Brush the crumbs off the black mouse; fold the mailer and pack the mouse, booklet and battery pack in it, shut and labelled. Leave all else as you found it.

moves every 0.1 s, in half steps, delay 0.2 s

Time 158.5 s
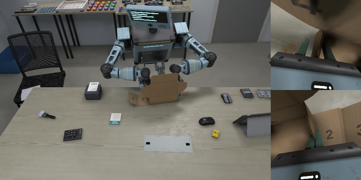C541 R507789548504591460401500489003e430740584 L564783548506590458401500488037e633736601

L515516499503498485500
L512516498504498487500
L511514499503500489500
L511512499503500492500
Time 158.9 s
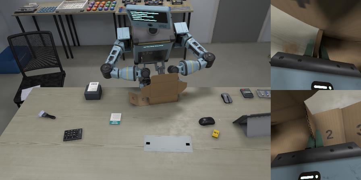C541 R507789548504591460401500489003e430740584 L565785548514590459401509488018e630736599

L511514499
L511520499
L509530500
L509538500
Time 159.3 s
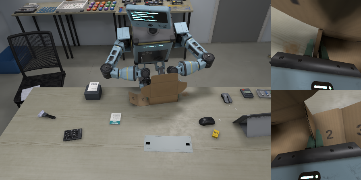C541 R507789548504591460401500489003e430740584 L565786548516590459402513488018e628736598

L509538500
L509534500500500496497
L510534497498500496500
hold
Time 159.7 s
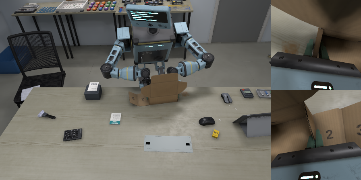C541 R507789548504591460401500489003e430740584 L565787548517590460402513488018e628737598

L510532497
hold
hold
R496524500497500499511 L510534497498500496522
